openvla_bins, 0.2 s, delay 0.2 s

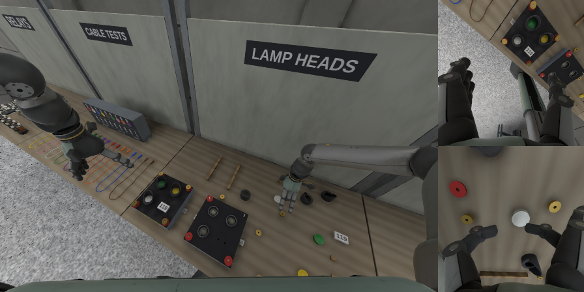R 350 246 779, 0 70 72, -30 68 -66, 41, tips 0 -30 129, 23 101 131, 0 29 130, -23 103 129. L -384 75 494, 0 69 72, 98 -14 13, 126, tips 0 76 145, 23 -74 147, 0 -74 147, -23 -74 147. Base. Camera 801, 0 -69 -73

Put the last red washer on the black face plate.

152 118 152 127 133 132 84 128 128 128 128 128 128 128 128 128 128 128 128 128 128 128 128 128 128 255 128 128 128 128 128 128 128 128 128 128 128 128 128 128 128
